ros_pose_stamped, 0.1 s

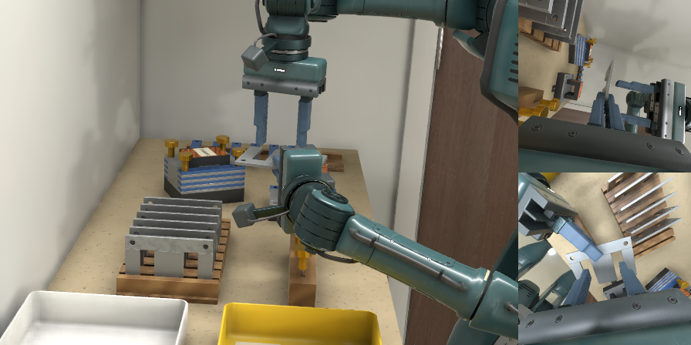R 431 -71 199, -1 -1 -100, 89 -46 0, 50. L 434 -40 166, 9 -100 0, 1 0 100, 5. Base. Camera 646 1118 553, -15 -94 -32, -99 14 5
right_pose: {position: {x: 0.4306, y: -0.0707, z: 0.1987}, orientation: {x: 0.853, y: 0.522, z: -0.006, w: 0.003}}
right_gripper: {position: 0.0504}
left_pose: {position: {x: 0.4341, y: -0.0396, z: 0.1664}, orientation: {x: 0.705, y: 0.037, z: 0.027, w: 0.708}}
left_gripper: {position: 0.0049}
base: {forward: 0.0000, left: 0.0000, turn_left: 0.000}

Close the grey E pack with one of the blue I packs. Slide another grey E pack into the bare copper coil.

right_pose: {position: {x: 0.4318, y: -0.0647, z: 0.1984}, orientation: {x: 0.845, y: 0.534, z: -0.002, w: 0.000}}
left_pose: {position: {x: 0.4341, y: -0.0399, z: 0.1679}, orientation: {x: 0.704, y: 0.037, z: 0.027, w: 0.709}}
left_gripper: {position: 0.0000}
base: {forward: 0.0001, left: 0.0000, turn_left: 0.000}
